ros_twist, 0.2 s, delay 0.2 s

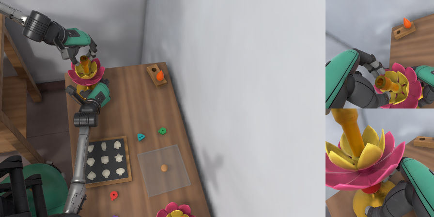R 471 273 833, -20 72 -66, 93 36 11, 57, tips 17 10 124, 24 80 125, 7 83 125, -9 41 62, -21 40 56. L 466 283 993, -1 -1 -100, -94 -35 1, 34, tips 15 -22 124, 24 -72 125, 7 -71 125, -10 -40 65, -22 -40 58. Base. Camera 413 -317 1741, 28 40 -87, 92 -37 13

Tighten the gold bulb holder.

right_twist: {linear: {x: 0.000, y: 0.000, z: 0.000}, angular: {x: 0.00, y: 0.00, z: 0.00}}
right_gripper: {position: 0.042}
right_thumb: {thumb_x: 0.000, thumb_y: 0.000, thumb_z: 0.000}
right_index: {index_x: 0.000, index_y: 0.000, index_z: 0.000}
right_middle: {middle_x: 0.000, middle_y: 0.000, middle_z: 0.000}
right_ring: {ring_x: 0.000, ring_y: 0.000, ring_z: 0.000}
right_little: {little_x: 0.000, little_y: 0.000, little_z: 0.000}
left_twist: {linear: {x: 0.001, y: 0.003, z: 0.001}, angular: {x: 0.01, y: 0.02, z: 2.12}}
left_gripper: {position: 0.028}
left_thumb: {thumb_x: 0.001, thumb_y: -0.022, thumb_z: 0.001}
left_index: {index_x: 0.000, index_y: 0.024, index_z: 0.000}
left_middle: {middle_x: 0.000, middle_y: 0.020, middle_z: 0.000}
left_ring: {ring_x: 0.000, ring_y: 0.000, ring_z: 0.000}
left_little: {little_x: 0.005, little_y: 0.005, little_z: 0.006}
cmd_vel: {linear: {x: 0.000, y: 0.000}, angular: {z: 0.00}}
